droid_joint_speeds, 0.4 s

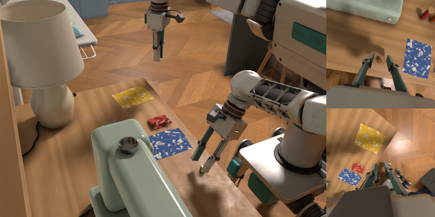R joints 117 68 -93 111 -123 123 -134, 509 -408 953, 0 0 -100, -70 -71 0, 24. L joints 108 16 -109 111 -144 91 -105, 571 40 810, 45 0 -89, 1 -100 0, 44. Torso joints 201. Camera 979 562 1483, -37 -72 -59, -90 44 3

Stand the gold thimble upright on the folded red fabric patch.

[0.00, 0.00, 0.00, 0.00, 0.00, 0.00, 0.00, 0.84, -0.07, -0.01, -0.06, 0.02, -0.10, -0.04, 0.09, 0.70, 0.000]
